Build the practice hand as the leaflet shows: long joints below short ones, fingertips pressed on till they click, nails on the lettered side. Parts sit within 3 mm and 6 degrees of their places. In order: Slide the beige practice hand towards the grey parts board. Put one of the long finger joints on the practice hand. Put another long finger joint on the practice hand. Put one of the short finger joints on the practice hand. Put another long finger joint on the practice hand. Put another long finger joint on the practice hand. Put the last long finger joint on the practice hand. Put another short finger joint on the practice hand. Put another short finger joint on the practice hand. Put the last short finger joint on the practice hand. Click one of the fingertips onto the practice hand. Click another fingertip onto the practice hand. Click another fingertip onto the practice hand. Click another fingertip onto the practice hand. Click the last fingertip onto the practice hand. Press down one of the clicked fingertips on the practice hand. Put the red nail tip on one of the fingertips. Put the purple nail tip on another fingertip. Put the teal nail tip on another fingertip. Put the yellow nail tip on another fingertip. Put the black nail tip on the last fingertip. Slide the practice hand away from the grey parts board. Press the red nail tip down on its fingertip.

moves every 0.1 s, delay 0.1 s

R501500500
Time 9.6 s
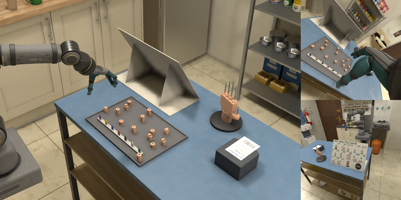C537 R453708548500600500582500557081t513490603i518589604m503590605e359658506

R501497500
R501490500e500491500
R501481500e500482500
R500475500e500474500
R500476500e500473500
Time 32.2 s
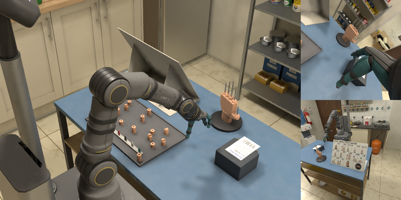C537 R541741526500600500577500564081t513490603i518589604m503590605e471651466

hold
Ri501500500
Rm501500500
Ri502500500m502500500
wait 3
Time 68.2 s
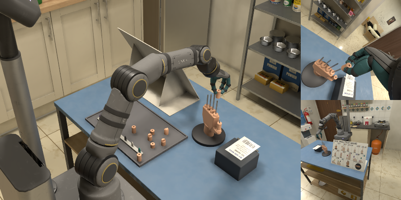C537 R562716553500600500592500539011t513527604i520549606m505550605e483661486

hold
R500503499502500500500
R500506499503500500500
R500508498
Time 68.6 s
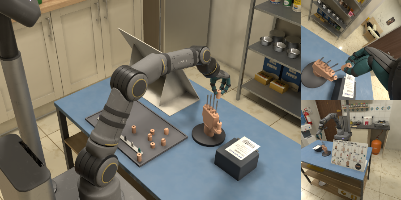C537 R562717553500600501592499539011t513527604i520549606m505550605e483661486

R501508499502500500500
R501508499
R501507500
R500509499
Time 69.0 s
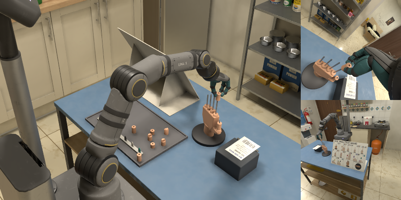C537 R562719553500600503592499539011t513527604i520549606m505550605e483661485

R500511499
R500516499
R501520500
R501524500t500506499m501498500
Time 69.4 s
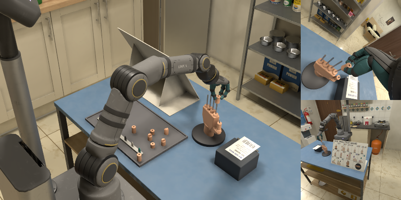C537 R562723553500600503592499539011t513527604i520549606m505550605e483661486

R501525500t499505499i499497499
R501526499
R500526499
R501521499t501506499
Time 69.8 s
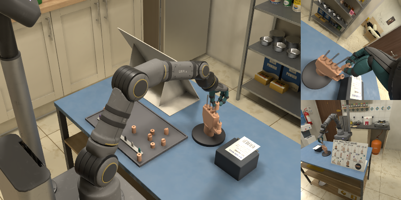C537 R562731553500600503592499539011t512526605i520549605m506550606e484662487

R501514499
R501507499
hold
hold
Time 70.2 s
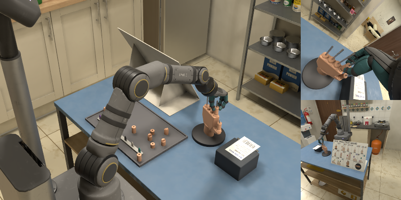C537 R562736553500600503592499539011t513526605i520549605m506550606e484663489

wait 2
Rt500503499i500499499m500499499
Rt500499500i500499500m500499500
Ri500501500m500501500
Rt500498500i500502500m500502500
R500500500t500498500i500503500m500503500
Rt500497500i500503500m500504500
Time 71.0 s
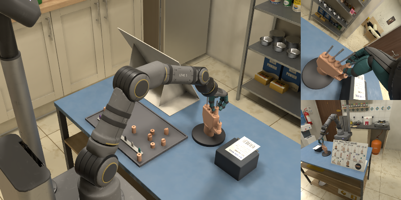C537 R562736553500600503592499539015t513524605i520551605m506552606e485664489

Rt500493500i500508500m500509500
Rt500495500m500507500
Rt500497500
hold
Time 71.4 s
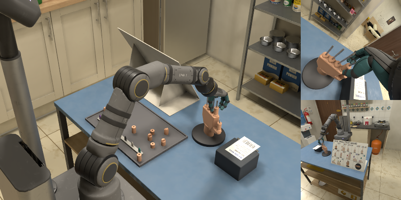C537 R562736553500600503592499539028t513518605i520558605m506560606e484664489

hold
Rt500501500
R501497499
R501492499
R501483499
R500471500
